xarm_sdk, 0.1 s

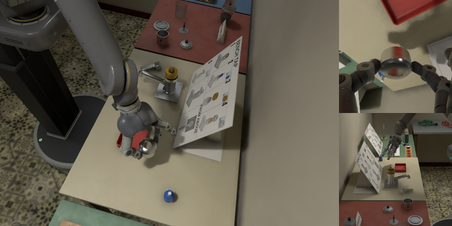R 604 -311 128, 30 -15 -94, 51 86 3, 52, tips 0 -38 175, 30 95 176, 0 37 177, -30 95 176. Camera 695 -588 786, -7 54 -84, 97 24 8
arm.set_servo_cartesian([603.8, -311.4, 128.0, 178.4, 19.7, 149.0])
arm.set_gripper_position(290)
arm.move_thumb(0.0, -38.3, 175.3)
arm.move_index(30.3, 94.9, 176.2)
arm.move_middle(0.0, 36.9, 177.4)
arm.move_ring(-30.3, 94.9, 176.2)

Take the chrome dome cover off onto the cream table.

arm.set_servo_cartesian([604.2, -355.6, 100.9, 178.7, 20.1, 146.1])
arm.set_gripper_position(207)
arm.move_thumb(0.0, -11.1, 167.5)
arm.move_index(30.3, 95.0, 176.1)
arm.move_middle(0.0, -4.1, 162.5)
arm.move_ring(-30.3, 95.0, 176.1)
